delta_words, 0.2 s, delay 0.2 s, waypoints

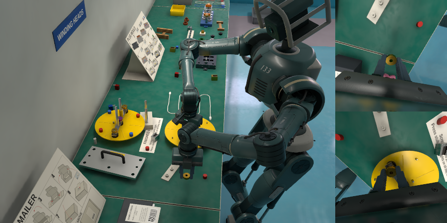R 90 1045 1206, 0 100 0, -87 1 49, 25. L 71 1013 941, 0 100 0, 100 0 -7, 26. Base. Camera 1135, 0 60 80, 100 0 0

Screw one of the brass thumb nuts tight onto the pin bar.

R left 1 tipaway 0 close 24 L left 12 near 3 ccw 24 close 25 B500500500
